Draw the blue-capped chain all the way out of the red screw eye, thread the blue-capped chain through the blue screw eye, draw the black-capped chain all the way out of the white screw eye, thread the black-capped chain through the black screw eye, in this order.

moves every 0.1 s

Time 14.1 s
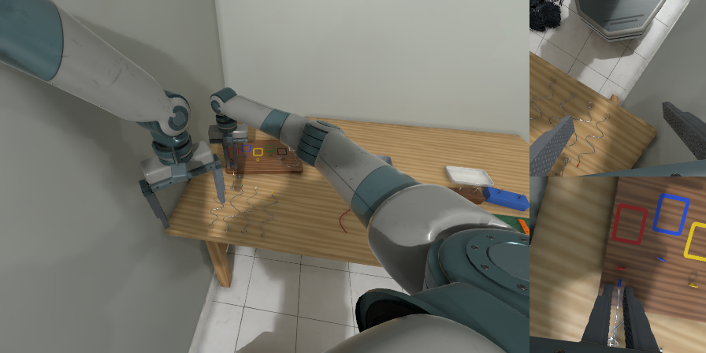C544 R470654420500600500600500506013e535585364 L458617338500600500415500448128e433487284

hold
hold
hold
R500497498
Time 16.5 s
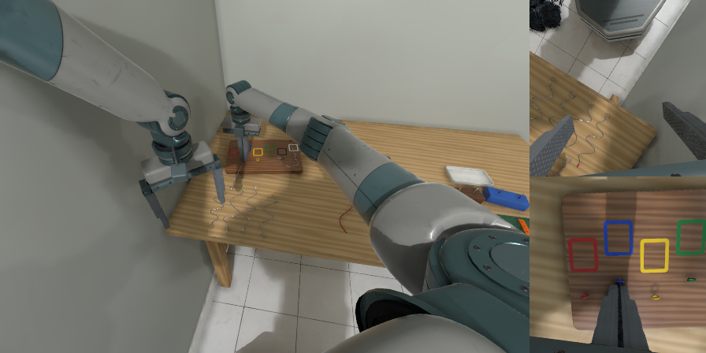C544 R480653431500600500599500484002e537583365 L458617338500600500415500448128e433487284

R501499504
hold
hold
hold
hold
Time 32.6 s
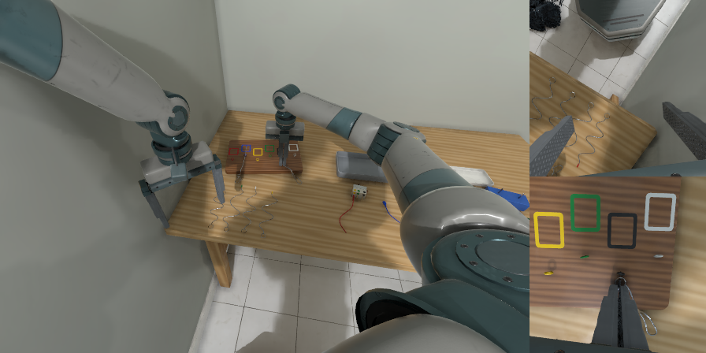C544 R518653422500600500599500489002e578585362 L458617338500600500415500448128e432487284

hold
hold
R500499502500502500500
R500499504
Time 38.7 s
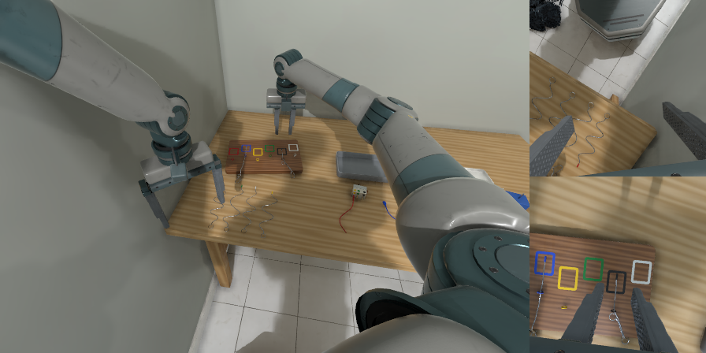C544 R518631444501599514600500497040e570572367 L458617338500600500415500448128e432487284

hold
hold
hold
hold
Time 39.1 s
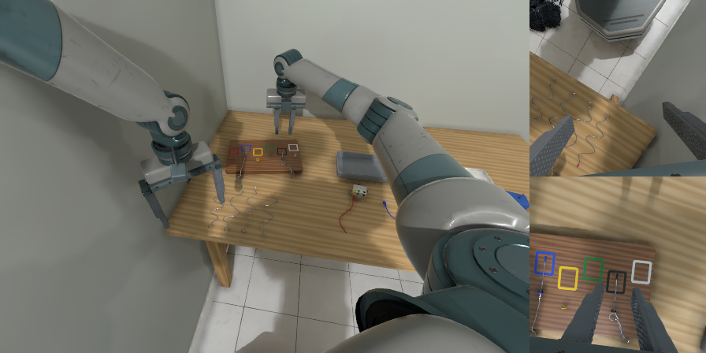C544 R518631444501599514600500497040e570572367 L458617338500600500415500448128e432487284

done
